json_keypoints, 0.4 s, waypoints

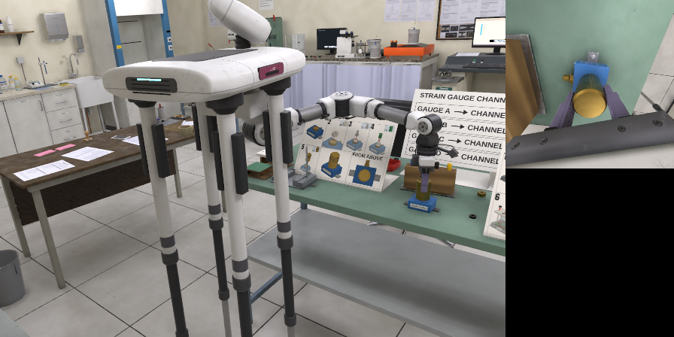R 438 -550 86, 0 0 -100, -97 -26 0, 48. Base. Camera -995 -805 696, 77 53 -35, 54 -84 -7
{"arm": {"points": [437.8, -550.1, 205.8, 470.5, -541.2, 85.9, 405.1, -558.7, 85.8]}, "base": [0.0, 0.0, 0.000]}

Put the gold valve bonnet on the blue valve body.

{"arm": {"points": [437.3, -550.6, 204.4, 461.6, -567.9, 84.5, 414.1, -532.4, 84.3]}, "base": [-0.3, 0.1, 0.000]}
